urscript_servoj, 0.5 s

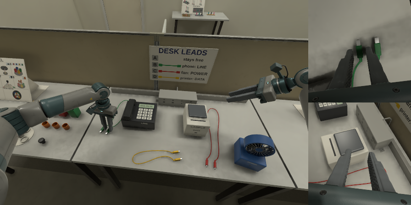R joints 35 42 -8 100 -99 91 -36, 649 -307 262, 33 63 -71, 88 -47 0, 36. L joints 56 47 -73 93 -108 91 -147, 552 330 27, -17 3 -98, 18 98 0, 27. Torso joints 741. Base. Camera 133 9 719, 69 8 -72, 11 -99 0
servoj([0.6137, 0.7314, -0.1427, 1.7471, -1.7222, 1.5941, -0.6211]) # right
rq_move(184) # right
servoj([0.9773, 0.8211, -1.2768, 1.6261, -1.8776, 1.5893, -2.5592]) # left
rq_move(201) # left
set_torso([0.741])
set_base([0.000, 0.000, 0.0000])

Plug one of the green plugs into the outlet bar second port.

servoj([0.9654, 0.8163, -1.2835, 1.6174, -1.8906, 1.5722, -2.5687]) # left
set_base([0.000, 0.000, -0.0003])
